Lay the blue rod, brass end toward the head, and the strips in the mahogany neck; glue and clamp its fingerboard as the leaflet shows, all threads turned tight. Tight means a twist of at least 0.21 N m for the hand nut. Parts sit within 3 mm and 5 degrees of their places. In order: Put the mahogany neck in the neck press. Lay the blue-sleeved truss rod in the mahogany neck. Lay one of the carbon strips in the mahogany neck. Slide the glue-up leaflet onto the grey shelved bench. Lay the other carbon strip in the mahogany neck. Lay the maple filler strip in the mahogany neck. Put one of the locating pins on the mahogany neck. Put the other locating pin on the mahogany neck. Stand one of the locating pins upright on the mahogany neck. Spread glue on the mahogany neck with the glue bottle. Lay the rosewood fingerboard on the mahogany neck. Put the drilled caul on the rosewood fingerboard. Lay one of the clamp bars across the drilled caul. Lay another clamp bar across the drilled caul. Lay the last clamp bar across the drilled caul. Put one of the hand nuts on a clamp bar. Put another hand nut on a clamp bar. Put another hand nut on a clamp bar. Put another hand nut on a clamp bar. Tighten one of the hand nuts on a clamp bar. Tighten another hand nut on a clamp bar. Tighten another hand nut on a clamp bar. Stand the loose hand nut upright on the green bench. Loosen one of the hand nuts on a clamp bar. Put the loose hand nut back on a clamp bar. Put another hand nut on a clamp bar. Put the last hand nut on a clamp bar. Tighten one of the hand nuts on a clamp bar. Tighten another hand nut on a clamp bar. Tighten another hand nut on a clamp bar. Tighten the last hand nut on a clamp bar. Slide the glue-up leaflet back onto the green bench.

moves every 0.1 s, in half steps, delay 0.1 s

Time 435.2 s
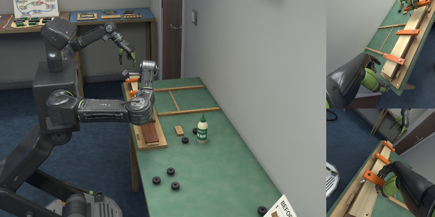C529 R474700636500600499480501598020t515530623i524566625m506566625r490542556l478542551e477666538 L448693727501600500407501537049t515497625i515410626m506456574r490460566l479461560e358676735

R501510479
R500512481
R499510487
R499506494
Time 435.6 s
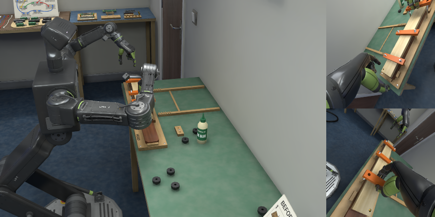C529 R474702632499600501479499598020t515530623i524566625m506566625r490542556l478542551e476668534 L448693727501600500407501537049t515497625i515410626m506456574r490460566l479461560e358676735

R499504497
R499504497
R498504499
R497506498
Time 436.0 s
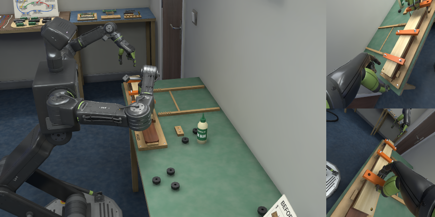C529 R474704632499600501479499598020t515530623i523566625m506566625r490542556l478542551e476669534 L448693727501600500407501537049t515497625i515410626m506456574r490460566l479461560e358676735

hold
hold
hold
R499508497
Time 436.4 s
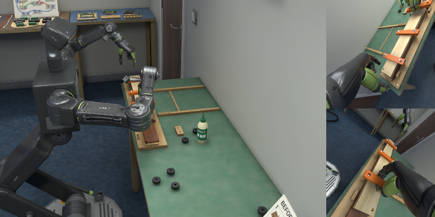C529 R474705632499600501479499598020t515530623i523566625m506566625r490542556l478542551e476670533 L448693727501600500407501537049t515497625i515410626m506456574r490460566l479461560e358676735

R497518498503500499500
R497522498
R497518498503500499500
R497510498
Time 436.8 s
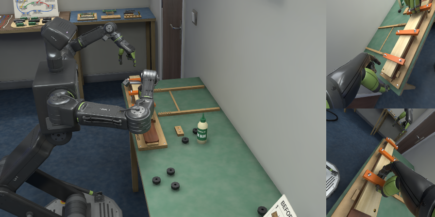C529 R474709632499600502479498598020t515530623i523565625m506566625r490542556l478542551e476672533 L448693727501600500407501537049t515497625i515410626m506456574r490460566l479461560e358676735

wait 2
R498502496t501513496i499493498m500493498
Rt501500500i500500501m500499500
Rt500498500i500502500m500502500
Rt500496500i500504500m500504500
Rt500493500i500506499m500506499r500499502l500499501
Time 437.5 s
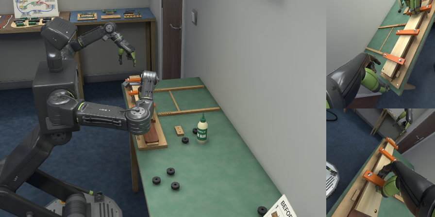C529 R474710632500600503479497598023t515529623i523567626m506567625r490542556l478542551e476673532 L447693727501600500407501537049t515497625i515410626m506456574r490460566l479461560e358676735

R499502497t501491501i500506500m500506500r501497503l501497503
Rt501491501i500502500m500502500r500498506l500499504
Rt501491502l501499503
R500498496t501491502r500500503l501499506
